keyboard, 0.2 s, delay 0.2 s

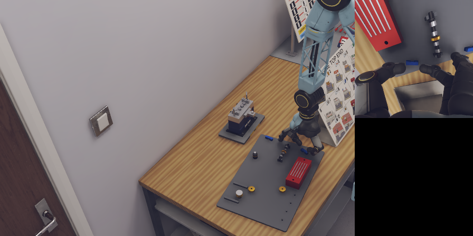R 325 1389 1358, -2 100 3, -59 -4 81, 31, tips 0 -31 158, 30 99 174, 0 23 161, -30 97 175. Camera 1424, -9 65 76, 99 14 0

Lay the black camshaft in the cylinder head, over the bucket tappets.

> a24 r4 s1 q7 z11 thumb 0 3 0 index 0 8 -7 ring 0 9 -7
